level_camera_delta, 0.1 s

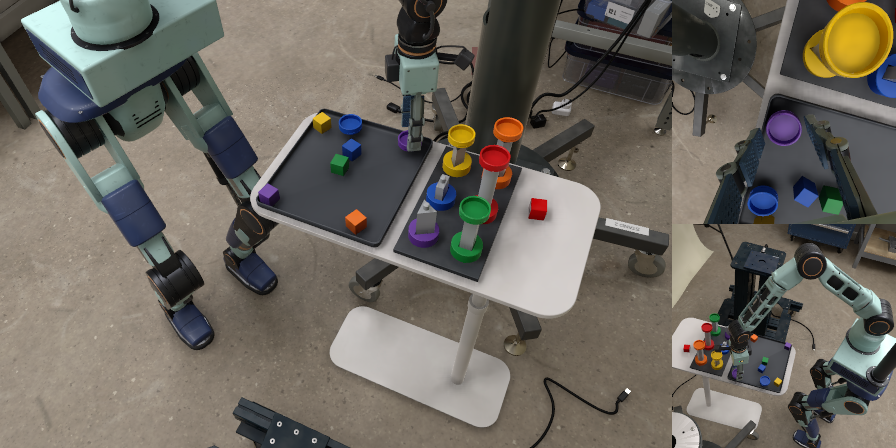R 102 766 814, 0 100 0, 9 0 -100, 56. Base. Camera 1519, -4 79 61, 100 6 0

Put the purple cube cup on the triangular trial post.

R500509500 B500500500
